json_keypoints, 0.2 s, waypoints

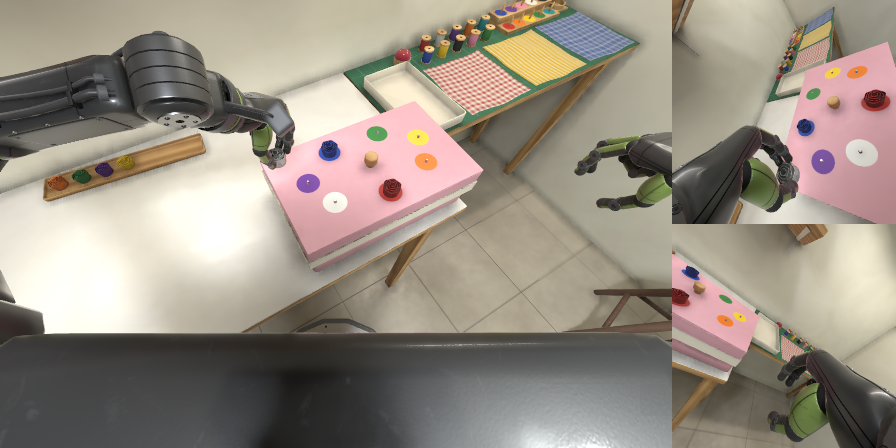R 342 -419 218, 26 1 -96, 93 25 26, 43, tips 15 18 124, 24 76 125, 6 76 125, -10 40 66, -21 39 59. L 416 102 210, 0 -1 -100, -93 37 0, 25, tips 15 -27 124, 24 -65 125, 6 -69 125, -10 -44 55, -22 -42 51. Base. Head 0 62. Camera 85 -1 569, 47 0 -88, 0 -100 0
{"right": {"points": [310.3, -420.6, 334.2, 312.7, -427.2, 210.3, 371.4, -411.1, 226.6], "thumb": [14.7, 18.0, 123.8], "index": [24.0, 76.0, 125.0], "middle": [6.1, 76.0, 125.0], "ring": [-10.0, 40.4, 66.1], "little": [-21.1, 39.5, 59.3]}, "left": {"points": [416.1, 102.7, 330.3, 395.2, 110.4, 210.2, 437.3, 93.6, 210.4], "thumb": [15.4, -26.6, 124.1], "index": [24.0, -65.2, 124.9], "middle": [5.8, -68.7, 125.0], "ring": [-10.2, -43.6, 55.5], "little": [-22.2, -42.2, 50.9]}, "base": [0.0, 0.0, 0.000], "head": [-0.002, 1.080]}

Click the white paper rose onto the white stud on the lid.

{"right": {"points": [310.3, -420.9, 333.8, 312.6, -427.6, 209.9, 371.6, -411.5, 226.3], "thumb": [14.8, 17.7, 123.8], "index": [24.0, 76.1, 125.0], "middle": [6.0, 76.0, 125.0], "ring": [-10.1, 40.4, 66.2], "little": [-20.8, 39.5, 59.3]}, "left": {"points": [402.5, 68.4, 326.6, 388.9, 74.0, 206.6, 416.2, 61.7, 206.7], "thumb": [17.9, -50.8, 116.0], "index": [21.7, -54.2, 121.3], "middle": [6.0, -54.7, 120.0], "ring": [-10.3, -43.9, 55.1], "little": [-21.8, -42.2, 50.9]}, "base": [0.1, -0.1, 0.000]}
